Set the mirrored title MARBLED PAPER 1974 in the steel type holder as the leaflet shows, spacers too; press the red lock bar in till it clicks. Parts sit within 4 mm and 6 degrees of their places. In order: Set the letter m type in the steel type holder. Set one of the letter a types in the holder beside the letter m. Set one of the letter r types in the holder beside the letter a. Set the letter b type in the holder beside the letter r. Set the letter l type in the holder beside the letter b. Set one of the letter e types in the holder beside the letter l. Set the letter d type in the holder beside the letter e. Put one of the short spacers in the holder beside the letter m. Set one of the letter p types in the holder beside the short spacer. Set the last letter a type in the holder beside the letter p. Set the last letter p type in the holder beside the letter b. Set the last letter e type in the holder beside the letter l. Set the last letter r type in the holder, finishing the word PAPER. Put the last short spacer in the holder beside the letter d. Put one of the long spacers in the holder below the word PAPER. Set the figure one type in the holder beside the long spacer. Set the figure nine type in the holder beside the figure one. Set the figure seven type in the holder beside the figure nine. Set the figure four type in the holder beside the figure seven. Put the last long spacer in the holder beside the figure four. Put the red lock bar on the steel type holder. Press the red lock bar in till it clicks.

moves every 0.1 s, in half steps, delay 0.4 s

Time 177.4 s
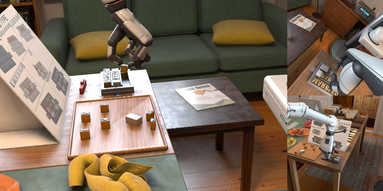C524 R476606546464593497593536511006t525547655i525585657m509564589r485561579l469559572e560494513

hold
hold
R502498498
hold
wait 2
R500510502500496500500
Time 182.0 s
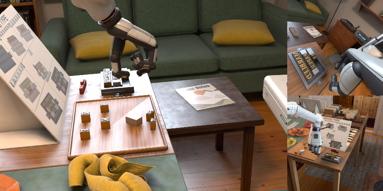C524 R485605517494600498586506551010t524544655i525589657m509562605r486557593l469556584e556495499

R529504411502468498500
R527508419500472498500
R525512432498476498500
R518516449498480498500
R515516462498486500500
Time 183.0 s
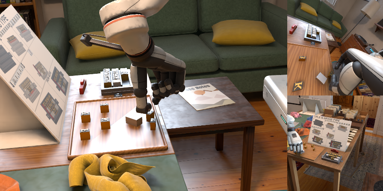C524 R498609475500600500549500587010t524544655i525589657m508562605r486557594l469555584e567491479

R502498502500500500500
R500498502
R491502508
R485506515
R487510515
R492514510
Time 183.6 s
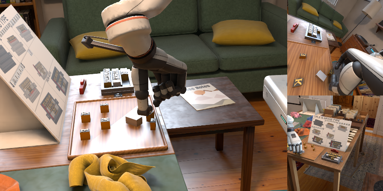C524 R498610474500600500548500588010t524544655i525589657m508562605r486557594l469555584e567491478

R497512505
R500508502t500502500i500497500
Rt500505500i500495500
R502500502
Ri500495500
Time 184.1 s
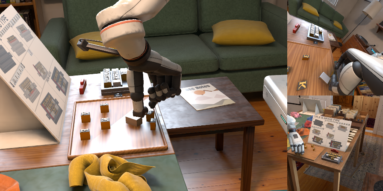C524 R495612476500600500548500588010t524544655i525589657m508562605r486557594l469555584e564492479

Rt500498500i500499500
Rt500501498i500497498m500500499r500500499l501500499
Rt501504497i501494496m500500495r500500496l501501496
Rt501504498i501496498
R502496502t501505498i501495498m500500495r500500496l501501496
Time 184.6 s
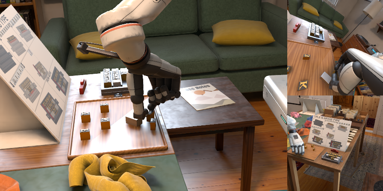C524 R495613476500600500548500588005t524548655i525586657m508562605r486557594l469555584e563493478

R502480502t501506498i501494498m500500496r500500496l501501497
R501464504m500500496r500500496l501501497
R498456513498504500500t500508497i501493497m500500496r500501496l500501497
R495456524496510503500m500500496r500501496l500501497
R491466545495518503500m500500496r500501496l500501497
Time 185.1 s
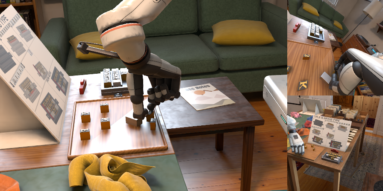C524 R495613476500600500548500588005t525547654i526585656m509562600r486557589l470556580e564493478

R487478566493526505500t501508497m501500496r499501496l500501497
R480488584491534508500m500501497l500501497
R478494594491538508500m500501497r499502498
R477498598493540507500
R475498599496540509500
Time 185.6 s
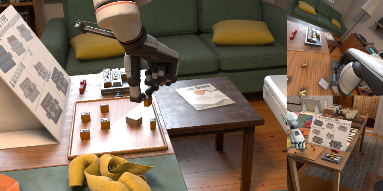C524 R493603481498600497555503584005t524547655i525585657m509562593r486558583l470558575e567490483

R476498595498540509500m500501499r500502499
R477498596497540507500
R476500595499538506500
R476502593501538506500
R480506582501536504500
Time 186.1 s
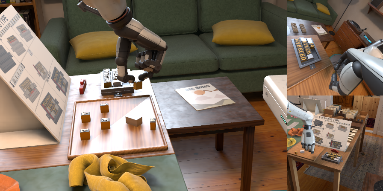C524 R486602506489599492580514559005t524547655i525585657m509563589r486560580l469559573e563490495

R483508569500530502500
R486508554500522502500
R490508541500516502500
R495506524502510502500
R496502513502504502500
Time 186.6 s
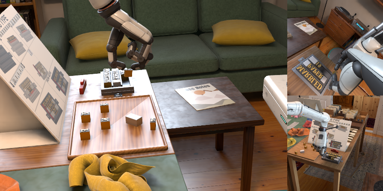C524 R479603532482598496595518525006t524547655i525585657m509564589r486561580l469559572e556496507

hold
R502498502500500502500
hold
hold
hold
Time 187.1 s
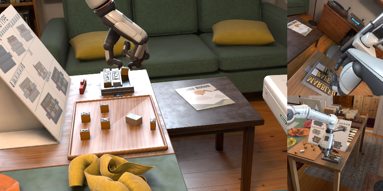C524 R476605542481598499598519512006t524547655i525585657m509564589r486561580l469559572e551501512

R503508504498506498500
R502518510494510499500
R502522508
R503516504500502500500
R502508500502502491500
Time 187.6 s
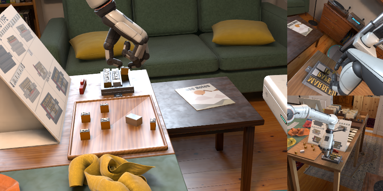C524 R476605542480598499597520512006t524547655i525585657m509564589r486561580l469559572e552500512

R498502500501500484500
R494502501502498477500
R494504501503500473500
R495504503504500479500
R497506507504500487500
